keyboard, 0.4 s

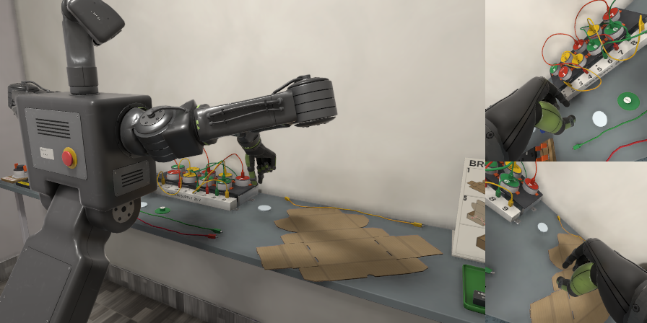R 47 345 1053, 5 100 -4, 50 1 86, 9, tips 15 30 124, 15 64 126, 6 44 74, -10 40 66, -21 39 60. L -403 346 1317, -7 100 5, -49 1 -87, 9, tips 15 -30 124, 15 -64 125, 7 -44 74, -10 -40 66, -21 -39 59. Base. Camera 1339, 0 26 97, 100 0 0

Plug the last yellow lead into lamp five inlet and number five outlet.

R> a2 L> a2 f1 B 5 -30 0.1
